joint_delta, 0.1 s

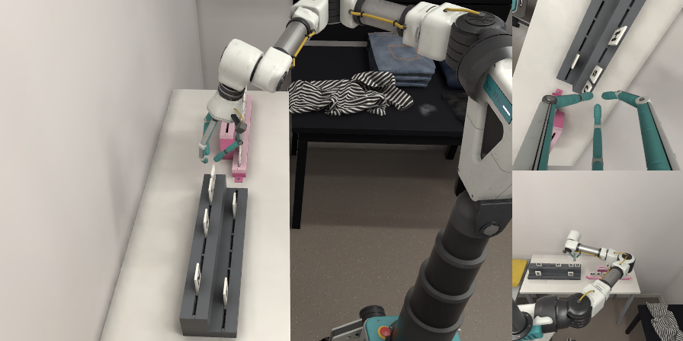R joints 85 52 -91 116 69 -82 72, 611 -226 192, 29 -3 -96, 95 -10 29, 20, tips 0 -17 200, 14 8 199, -14 8 199. Torso joints 459. Base. Camera 548 716 1031, -4 -72 -69, -100 6 0

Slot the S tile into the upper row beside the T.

R471456477479459524536501t500500500i500500500m500500500 B500500500
